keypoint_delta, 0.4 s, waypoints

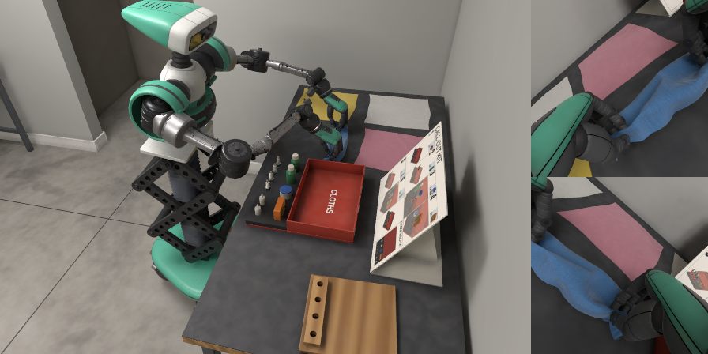R 197 948 1311, 2 100 8, 99 -2 -10, 0, tips 16 42 123, 21 58 126, 4 57 125, -13 51 122, -28 53 109. L 244 948 1487, -2 100 -9, -90 2 44, 0, tips 17 -42 123, 23 -57 126, 4 -57 125, -12 -50 122, -28 -52 109. Base. Camera 975, -3 63 78, 100 5 0

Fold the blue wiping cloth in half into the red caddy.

R493505501504500500495501501t500502499i500496498m500500499r500507500l500507500 L494505503499499500499499500t498498499i498503498m500500499r500492500l500494500 B500500500
